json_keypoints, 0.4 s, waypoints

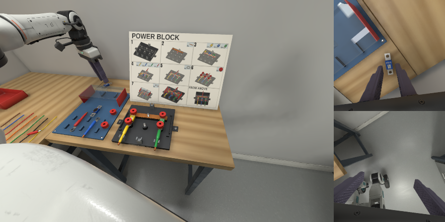R 331 -328 186, 0 0 -100, -36 -93 0, 128. L 503 597 45, 9 -2 -100, 20 98 0, 32. Base. Camera 143 34 365, 63 30 -71, 43 -90 0
{"right": {"points": [331.0, -327.9, 305.7, 358.2, -259.0, 185.8, 304.2, -396.8, 185.7]}, "left": {"points": [492.1, 599.3, 164.4, 508.6, 621.9, 44.8, 498.2, 571.3, 45.0]}, "base": [0.0, 0.0, 0.000]}

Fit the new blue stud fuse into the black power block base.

{"right": {"points": [331.2, -328.1, 305.7, 358.3, -259.1, 185.8, 304.4, -397.0, 185.7]}, "left": {"points": [491.3, 598.6, 134.5, 507.6, 621.4, 15.0, 497.7, 570.8, 15.1]}, "base": [-0.1, 0.0, 0.000]}
